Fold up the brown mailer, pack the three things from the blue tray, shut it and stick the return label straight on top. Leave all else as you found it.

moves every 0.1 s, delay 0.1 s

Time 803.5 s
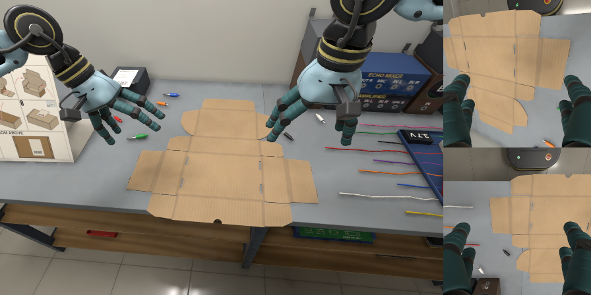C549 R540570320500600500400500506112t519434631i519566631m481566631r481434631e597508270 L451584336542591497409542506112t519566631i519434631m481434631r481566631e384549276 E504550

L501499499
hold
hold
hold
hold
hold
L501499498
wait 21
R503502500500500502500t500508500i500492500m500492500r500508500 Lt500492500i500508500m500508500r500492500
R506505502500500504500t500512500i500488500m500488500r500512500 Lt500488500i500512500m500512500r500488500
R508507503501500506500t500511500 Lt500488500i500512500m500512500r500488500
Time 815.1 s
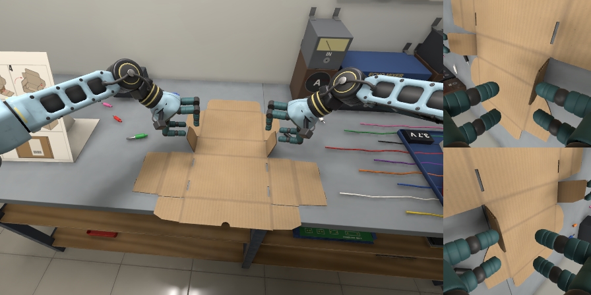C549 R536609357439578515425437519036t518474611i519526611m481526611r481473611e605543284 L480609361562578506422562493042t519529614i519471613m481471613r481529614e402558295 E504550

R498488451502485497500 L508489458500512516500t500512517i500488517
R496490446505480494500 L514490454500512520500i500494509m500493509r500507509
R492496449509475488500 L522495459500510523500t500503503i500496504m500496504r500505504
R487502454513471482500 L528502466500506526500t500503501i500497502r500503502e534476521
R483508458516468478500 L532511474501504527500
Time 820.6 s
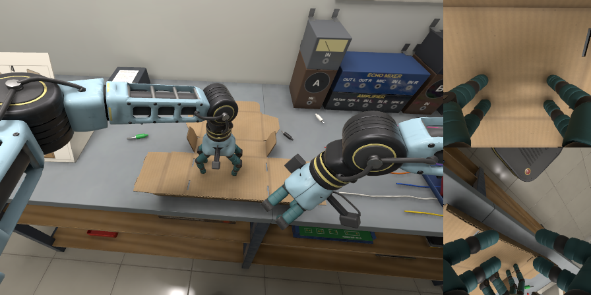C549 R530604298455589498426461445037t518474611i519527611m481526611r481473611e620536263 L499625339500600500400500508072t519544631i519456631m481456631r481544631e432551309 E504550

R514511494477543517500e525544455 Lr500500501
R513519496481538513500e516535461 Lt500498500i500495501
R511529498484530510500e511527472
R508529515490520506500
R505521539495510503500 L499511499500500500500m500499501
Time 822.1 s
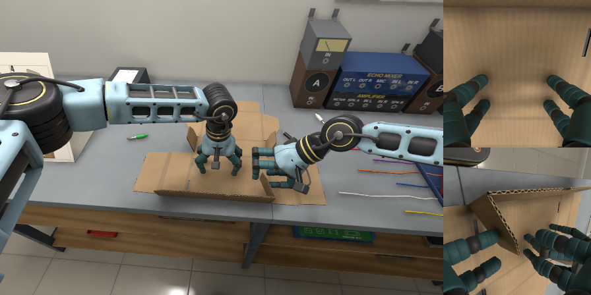C549 R522616324437578504422437506037t518474611i519527611m481526610r481474610e613548277 L499625339500600500400500508072t519544631i519456631m481455631r481544631e431551309 E504550

R485500489
Rr500499500
hold
hold
R500500500 Lm500502500
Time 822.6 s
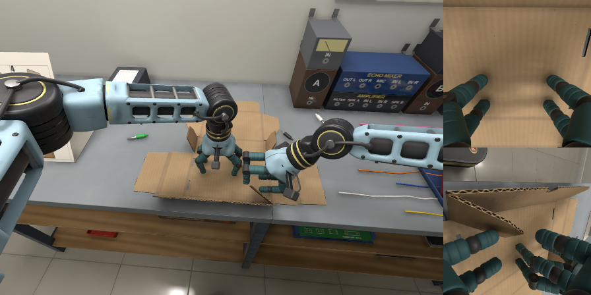C549 R518616321437578504422437505037t518474611i519527611m481526610r481474610e612547278 L499625339500600500400500508072t519544631i519456631m481455631r481544631e431551309 E504550

hold
hold
R498500499
R497500499 Lr500501500
hold
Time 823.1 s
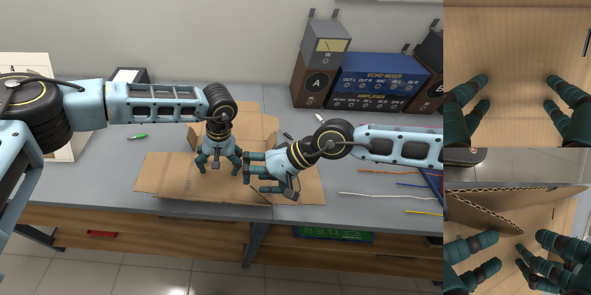C549 R518616321437578504422437505037t518474611i519527611m481526610r481474610e612547278 L499625339500600500400500508072t519544631i519456631m481455631r481544631e431551309 E504550

R500500502 Lm500502500
R505499509
R509495517t500499501
R510489521
R508485519
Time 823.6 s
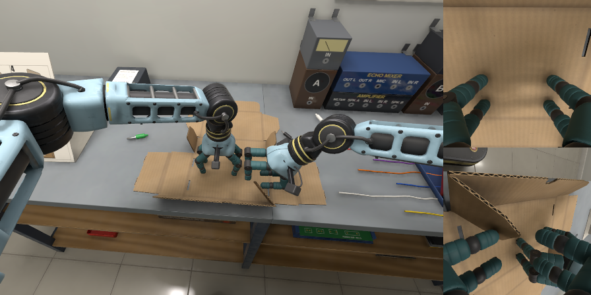C549 R521614325437578504422437506037t518473611i519527611m481526610r481474610e612548278 L499625339500600500400500508072t519544631i519456631m481456631r481544631e431551309 E504550

R504488513
hold
Rt500501499 Li500494500m500503500
hold
R500500500 Lt499499501
Lr500501501
Lm500502501
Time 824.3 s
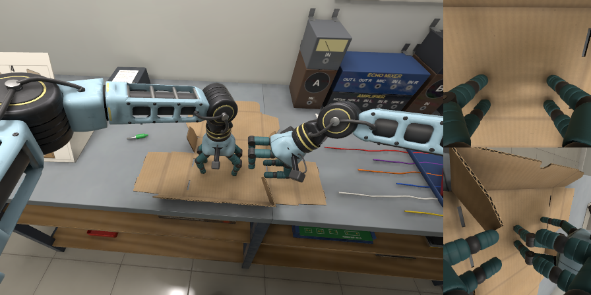C549 R522611328437578504422437505037t518474611i519527611m481526610r481474610e612547278 L499625339500600500400500508072t518544631i519456631m481456631r481544631e431551309 E504550

R500501501
R500502502
Li500493500
hold
hold
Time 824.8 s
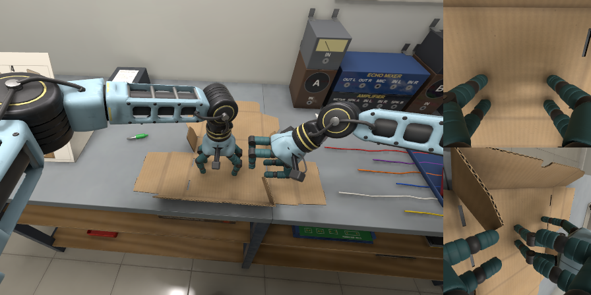C549 R522611329437578504422437505037t518474611i519527611m481526610r481474610e612547278 L499625339500600500400500508072t518544631i519456631m481456631r481544631e431551309 E504550

R507498510t500494505i500507505m500507506r500493506 L495496500
R514496518t500485516i500517520m500518520r500482521 L490480499499500498500t500497497i500502495m500504494r500497495
R511496521500501496500t500485519m500516520 L483463493499500490500t500489486i500512487m500515482r500487484
R502497515500501491500i500511514 L477452484499499480500t501486481i500515486m500514482r500485482
R493498511499500487500t500496506i500505505m500505505 L470453475498500474500t501488484i500517484m500511485r500487484
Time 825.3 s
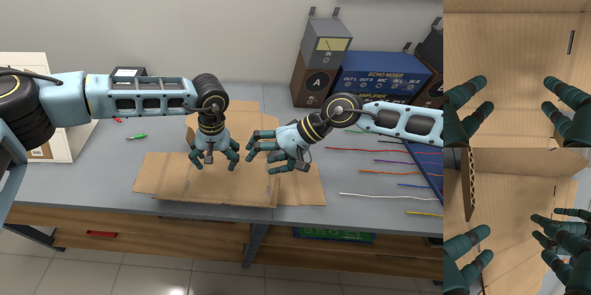C550 R525610334441580504420440506068t518458629i519543629m481542629r481457629e609546279 L494615336510599499401510507056t518533621i519461622m481468619r481534621e419547304 E504550

R489500510499500484500t500498503 L465460470497500472500t501495493i500509493m500502496r500496494
R488504511499500481500t500498501 L461471465497500472500t500495498i500513494m500509496r500491496
R487507511499500479500 L460481460497500474500t500498497i500503496m500502497r500498497
R485511509499500476500e450479528 L462490454497500477500t500499498i500502497r500498497
R483516507499500473500 L467496450498501481500t500496497i500506496m500506496r500494496
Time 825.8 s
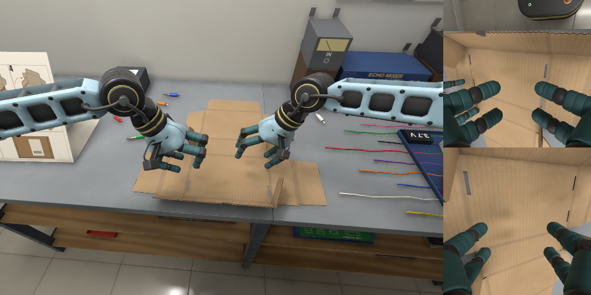C549 R521613339466594502406466507073t518456631i519544631m481544631r481456631e595539290 L479602321549587497413549506036t519526611i519474612m481475611r481526612e387551281 E504550

R481523506498500471500 L474506450498501485500t500501500i500499499m500499500r500501499
R482528505498501472500 L480517453498501489500t500501500i500499499
R487527503499501481500 L487530460498500493500m500496501
R494522500 L492537468
R500518499 L497529479499500498500m500499500
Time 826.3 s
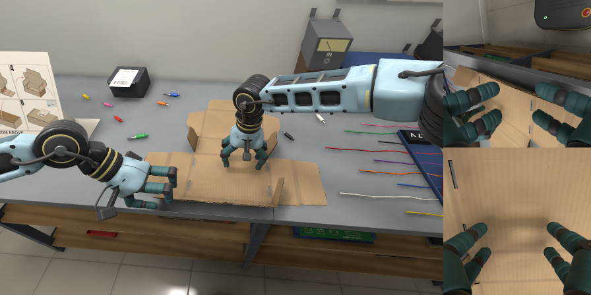C549 R516624342500600499400500508073t518456631i519544631m481544631r481456631e572538299 L471611302562578496422563506036t519526611i519474611m481474611r481526611e377555259 E504550

R502516498 L500515494
R502512499 L503506521
R502512499500499500500 L506504544
Ri500499501m500500501 L512503548e516501542
L517501538
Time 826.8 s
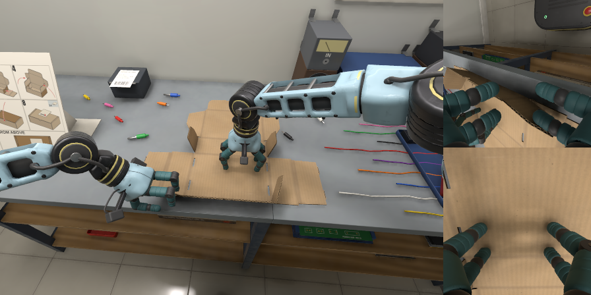C549 R515625343500600500400500508073t519455631i519544630m481544630r481456631e571539300 L472616312563577495423564505036t519526611i519474610m481474611r481526611e380557268 E504550

Rt500501501 L522500525
L525500520
L527500527
L527500534
Rr500500501 L527500524
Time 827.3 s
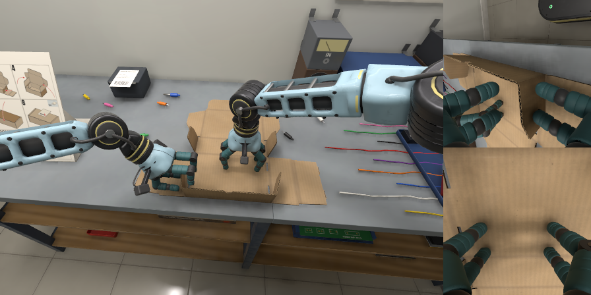C549 R515625343500600500400500508073t519455631i519544631m481544631r481456631e571539300 L482616324563577495423563505036t519526611i519474610m481474611r481526611e388557283 E504550

Ri500499501 L525500506
L521500491
L517500485
L512500488500500500500
Rt500502501 L507500492
